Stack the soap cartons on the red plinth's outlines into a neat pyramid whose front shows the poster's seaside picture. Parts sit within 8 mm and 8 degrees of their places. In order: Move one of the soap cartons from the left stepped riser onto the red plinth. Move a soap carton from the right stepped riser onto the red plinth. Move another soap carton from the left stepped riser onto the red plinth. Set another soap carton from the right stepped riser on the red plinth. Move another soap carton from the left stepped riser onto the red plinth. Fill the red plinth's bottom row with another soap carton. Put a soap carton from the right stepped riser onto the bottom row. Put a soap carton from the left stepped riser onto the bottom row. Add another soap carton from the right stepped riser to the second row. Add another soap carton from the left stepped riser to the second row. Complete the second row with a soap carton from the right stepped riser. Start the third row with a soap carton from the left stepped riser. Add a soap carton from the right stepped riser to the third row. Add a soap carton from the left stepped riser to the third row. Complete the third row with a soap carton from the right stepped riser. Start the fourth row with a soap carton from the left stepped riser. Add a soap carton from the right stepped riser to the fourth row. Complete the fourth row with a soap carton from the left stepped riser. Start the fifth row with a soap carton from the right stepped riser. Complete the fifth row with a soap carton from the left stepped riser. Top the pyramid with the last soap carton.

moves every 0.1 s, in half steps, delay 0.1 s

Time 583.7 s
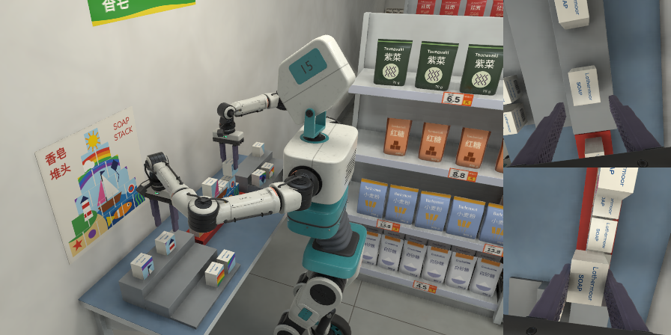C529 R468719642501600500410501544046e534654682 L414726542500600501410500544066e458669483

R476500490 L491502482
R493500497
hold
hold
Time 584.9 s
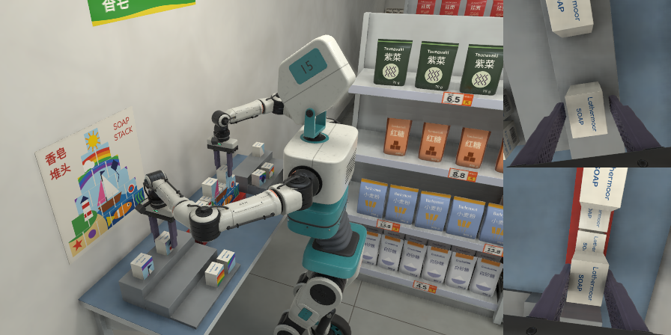C529 R463726640500600500410500544046e528657679 L413741539500600500410500544066e459676480

hold
R500504500500500500520 L500500500500500500474
hold
hold
hold
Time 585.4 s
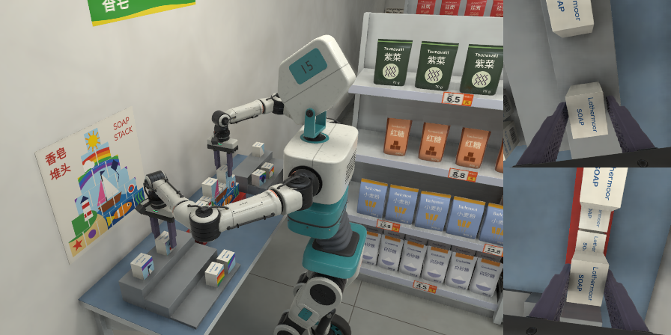C529 R463726640500600500410500544056e528657679 L413741539500600500410500544047e459676480

R500500500
hold
R500494500 L500498500500500500493
R500474500 L501484502500500500504e498488501
R502452503 L502468503e498482501
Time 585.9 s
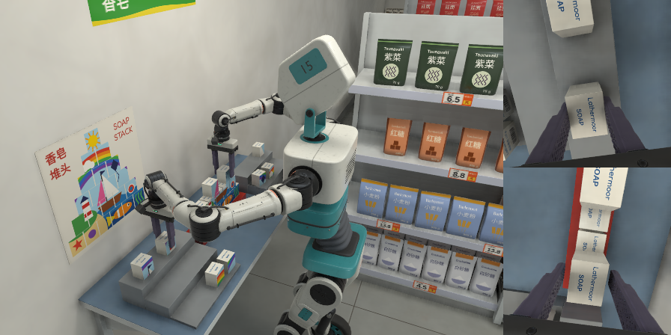C529 R463726640500600500410500544066e528657679 L413741539500600500410500544046e459676480

R509442518 L506458513e496484508
R518446538 L512454525e494484516
R527468562 L521456542e490484524
R536492582 L527462552e488486529
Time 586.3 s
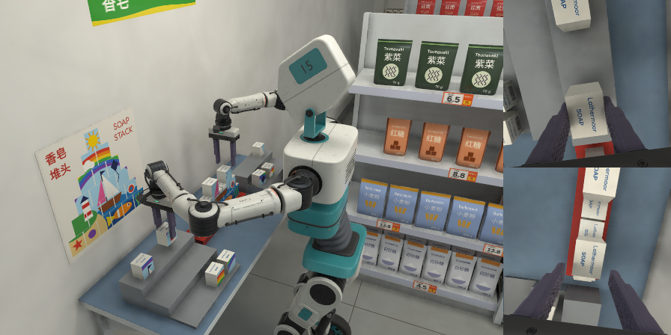C529 R466714646500600500410500544066e531653680 L415732543500600500410500544046e458672482

R541506590 L530468559e485484539
R542514592 L531472561
R542516592 L531470561
R542516592e559510530 L531470561
